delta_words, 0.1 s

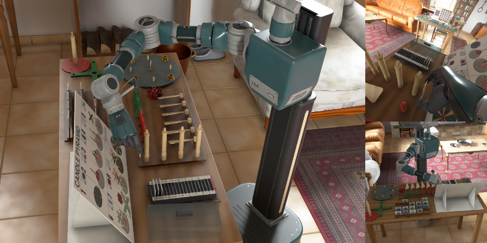R -97 1068 1186, 35 93 11, 26 1 -96, 30, tips 15 16 124, 15 76 125, 6 45 65, -10 41 57, -22 41 52. Base. Camera 1155, 3 63 78, 100 -5 0

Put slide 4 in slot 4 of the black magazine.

R left 5 up 14 near 1 tipaway 0 close 15t501507499i501492499m500500500r500500500l501499501 B500500500
